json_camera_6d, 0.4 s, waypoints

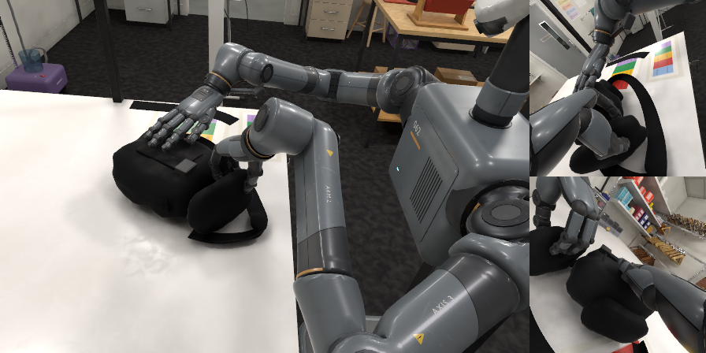R -165 -69 861, -26 87 42, -57 21 -79, 29, tips 58 103 74, 33 143 97, 6 154 100, -22 144 97. L -50 7 764, -10 76 65, 66 53 -52, 27, tips 17 -23 123, 25 -66 125, 6 -67 125, -14 -67 121. Camera 598, 9 -76 -65
{"right": {"position": [-0.165, -0.069, 0.861], "rotation": [0.776, 0.450, -0.442, -0.575, 0.214, -0.790], "gripper": 0.029, "thumb": [0.058, 0.103, 0.074], "index": [0.033, 0.143, 0.097], "middle": [0.006, 0.154, 0.100], "ring": [-0.022, 0.144, 0.097]}, "left": {"position": [-0.050, 0.007, 0.764], "rotation": [0.741, -0.381, 0.553, 0.665, 0.533, -0.524], "gripper": 0.027, "thumb": [0.017, -0.023, 0.123], "index": [0.025, -0.066, 0.125], "middle": [0.006, -0.067, 0.125], "ring": [-0.014, -0.067, 0.121]}}

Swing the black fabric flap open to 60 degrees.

{"right": {"position": [-0.165, -0.063, 0.867], "rotation": [0.776, 0.447, -0.446, -0.586, 0.248, -0.772], "gripper": 0.015, "thumb": [0.058, 0.104, 0.074], "index": [0.033, 0.140, 0.098], "middle": [0.006, 0.146, 0.109], "ring": [-0.022, 0.145, 0.097]}, "left": {"position": [-0.038, 0.014, 0.737], "rotation": [0.868, -0.260, 0.424, 0.489, 0.603, -0.631], "gripper": 0.012, "thumb": [0.019, -0.044, 0.118], "index": [0.024, -0.055, 0.122], "middle": [0.006, -0.061, 0.123], "ring": [-0.014, -0.063, 0.121]}}
